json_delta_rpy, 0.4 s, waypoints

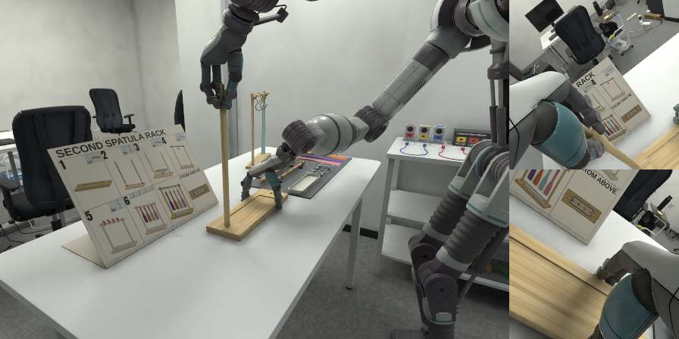R 653 208 21, 0 0 -100, 97 -22 0, 106, tips 20 -4 153, 30 123 156, 5 121 155. L 696 410 363, 0 0 -100, -92 38 0, 3, tips 22 -46 152, 34 -72 154, 9 -68 152. Base. Camera 420 1089 420, 27 -91 -30, -96 -28 -1

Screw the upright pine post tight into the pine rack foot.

{"right": {"position": {"x": 0.1, "y": -1.0, "z": -5.0}, "rotation": {"roll": 0.0, "pitch": 0.4, "yaw": 0.0}, "grip": 0.76, "thumb": {"thumb_x": 1.2, "thumb_y": 17.9, "thumb_z": 2.0}, "index": {"index_x": 0.3, "index_y": -8.4, "index_z": 2.0}, "middle": {"middle_x": -0.1, "middle_y": -9.0, "middle_z": -0.1}}, "left": {"position": {"x": 1.7, "y": -0.3, "z": 0.6}, "rotation": {"roll": -0.3, "pitch": -0.5, "yaw": -29.5}, "grip": 0.00, "thumb": {"thumb_x": 2.0, "thumb_y": -15.0, "thumb_z": -5.0}, "index": {"index_x": -2.2, "index_y": 10.8, "index_z": -3.9}, "middle": {"middle_x": -0.9, "middle_y": 3.9, "middle_z": -1.0}}, "base": {"forward": 0.0, "left": -0.2, "turn_left": 0.0}}
